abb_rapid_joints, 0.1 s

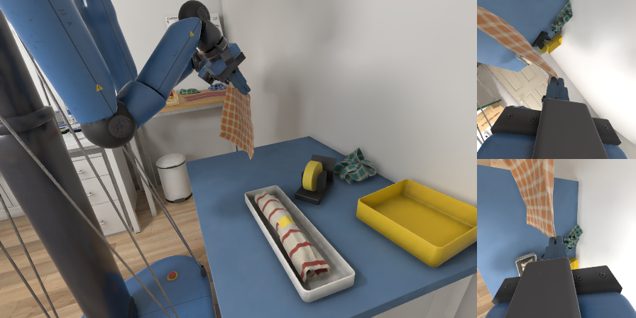R joints -37 4 127 -9 -98 -71, 459 21 281, 53 19 -83, 81 17 56, 2. L joints 38 1 111 75 -107 55, 450 247 288, 43 -84 -34, 67 4 74, 2. Torso joints 761. Base. Camera 275 -688 397, 18 89 -42, 97 -24 -10
T_ROB_R: MoveAbsJ [-36.6,3.9,127.2,-9.3,-98.1,-70.5], vmax, fine, tool0;
T_ROB_R: g_MoveTo 1.9;
T_ROB_L: MoveAbsJ [38.3,0.8,110.9,74.6,-107.3,55.2], vmax, fine, tool0;
T_ROB_L: g_MoveTo 1.9;
Set_torso [760.7];
Set_base [0.0,0.0,0.0];

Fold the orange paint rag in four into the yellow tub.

T_ROB_R: MoveAbsJ [-37.7,4.8,127.1,-11.1,-99.2,-72.8], vmax, fine, tool0;
T_ROB_R: g_MoveTo 0.2;
T_ROB_L: MoveAbsJ [39.4,0.5,109.2,76.5,-108.3,59.7], vmax, fine, tool0;
T_ROB_L: g_MoveTo 0.0;
